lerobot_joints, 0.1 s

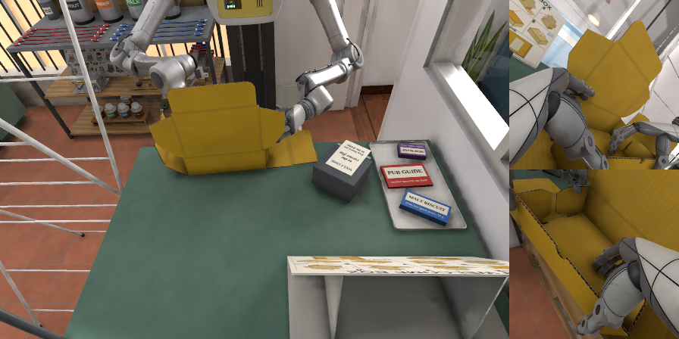R joints 48 38 -44 100 57 -74 30, 669 -114 26, -22 8 -97, 85 51 -15, 86, tips 10 -1 134, 25 102 136, 7 99 134, -11 98 131. L joints 23 29 -27 102 72 -16 41, 685 61 88, 13 -98 -14, -96 -9 -25, 104, tips 7 21 129, 25 -111 135, 6 -113 135, -12 -104 134. Torso joints 634. Base. Camera 1401 107 690, -66 -7 -75, -3 100 -7
{"right_j1.pos": 47.9, "right_j2.pos": 38.2, "right_j3.pos": -43.7, "right_j4.pos": 100.1, "right_j5.pos": 57.5, "right_j6.pos": -74.5, "right_j7.pos": 29.5, "right_grip.pos": 83, "right_thumb_x.pos": 10.1, "right_thumb_y.pos": -1.4, "right_thumb_z.pos": 133.9, "right_index_x.pos": 24.8, "right_index_y.pos": 102.2, "right_index_z.pos": 135.6, "right_middle_x.pos": 7.1, "right_middle_y.pos": 99.3, "right_middle_z.pos": 133.8, "right_ring_x.pos": -11.2, "right_ring_y.pos": 97.5, "right_ring_z.pos": 130.9, "left_j1.pos": 22.7, "left_j2.pos": 29.3, "left_j3.pos": -27.2, "left_j4.pos": 102.2, "left_j5.pos": 72.2, "left_j6.pos": -16.5, "left_j7.pos": 40.7, "left_grip.pos": 100, "left_thumb_x.pos": 7.3, "left_thumb_y.pos": 21.1, "left_thumb_z.pos": 128.8, "left_index_x.pos": 24.5, "left_index_y.pos": -110.6, "left_index_z.pos": 135.4, "left_middle_x.pos": 6.5, "left_middle_y.pos": -112.7, "left_middle_z.pos": 135.3, "left_ring_x.pos": -11.9, "left_ring_y.pos": -104.2, "left_ring_z.pos": 133.9, "t1.pos": 633.6, "forward.pos": 0.0, "left.pos": 0.0, "turn_left.pos": 0.0}

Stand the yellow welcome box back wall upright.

{"right_j1.pos": 48.4, "right_j2.pos": 37.7, "right_j3.pos": -44.2, "right_j4.pos": 98.0, "right_j5.pos": 59.4, "right_j6.pos": -75.4, "right_j7.pos": 28.8, "right_grip.pos": 78, "right_thumb_x.pos": 10.1, "right_thumb_y.pos": 3.3, "right_thumb_z.pos": 133.9, "right_index_x.pos": 24.8, "right_index_y.pos": 100.2, "right_index_z.pos": 135.6, "right_middle_x.pos": 6.4, "right_middle_y.pos": 99.1, "right_middle_z.pos": 135.7, "right_ring_x.pos": -11.0, "right_ring_y.pos": 97.7, "right_ring_z.pos": 131.3, "left_j1.pos": 22.9, "left_j2.pos": 29.1, "left_j3.pos": -27.2, "left_j4.pos": 101.4, "left_j5.pos": 72.4, "left_j6.pos": -17.1, "left_j7.pos": 41.5, "left_grip.pos": 100, "left_thumb_x.pos": 7.8, "left_thumb_y.pos": 21.1, "left_thumb_z.pos": 128.9, "left_index_x.pos": 24.6, "left_index_y.pos": -112.1, "left_index_z.pos": 134.7, "left_middle_x.pos": 6.4, "left_middle_y.pos": -112.3, "left_middle_z.pos": 135.6, "left_ring_x.pos": -17.9, "left_ring_y.pos": -113.1, "left_ring_z.pos": 129.7, "t1.pos": 632.5, "forward.pos": 0.0, "left.pos": 0.0, "turn_left.pos": 0.0}
